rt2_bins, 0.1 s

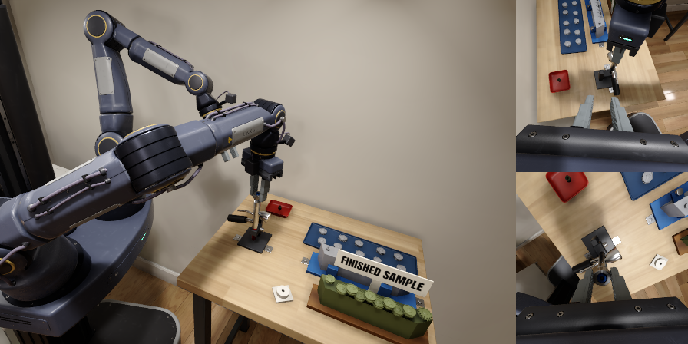R 499 112 181, 0 0 -100, 75 -66 0, 27. L 399 209 238, 50 -30 -81, -51 -86 0, 27. Base. Camera 535 -544 606, -6 88 -48, 99 11 9

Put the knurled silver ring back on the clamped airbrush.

0 128 128 126 128 128 130 255 128 128 128 128 128 128 193 128 128 128
